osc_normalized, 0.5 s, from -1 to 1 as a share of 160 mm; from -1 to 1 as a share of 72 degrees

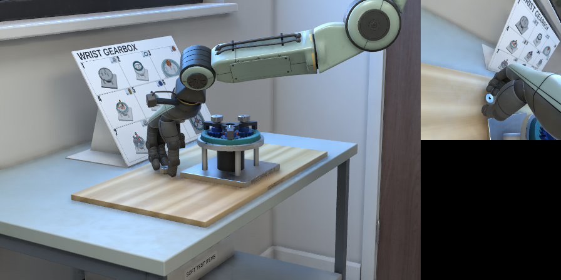R 591 206 32, 2 -1 -100, 92 -40 2, 37, tips 19 28 149, 31 84 150, 8 84 150, -13 48 80. Camera -422 1288 451, 62 -75 -24, -78 -63 -2

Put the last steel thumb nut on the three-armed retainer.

[-0.003, 0.001, -0.004, 0.000, 0.000, 0.007, 0.55, -0.001, 0.044, 0.000, 0.000, -0.026, 0.000, 0.000, -0.033, 0.000, 0.000, 0.000, 0.000]
